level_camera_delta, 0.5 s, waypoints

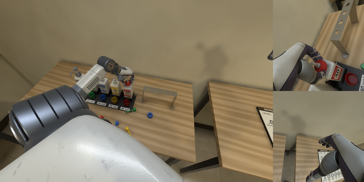R 417 200 321, 0 100 0, 69 0 72, 96, tips 15 -12 123, 21 106 124, 4 106 125, -13 107 122, -28 104 102. L -56 586 527, 0 100 2, -82 1 -57, 30, tips 16 -24 124, 24 -68 125, 6 -69 125, -10 -42 56, -22 -42 51. Base. Head 44 52. Camera 774, 0 79 61, 100 0 0

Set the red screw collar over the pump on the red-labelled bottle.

R501501500500500500500t500500500 L500501499499634499486t502473491i498513496m499514495r500501501l500500500
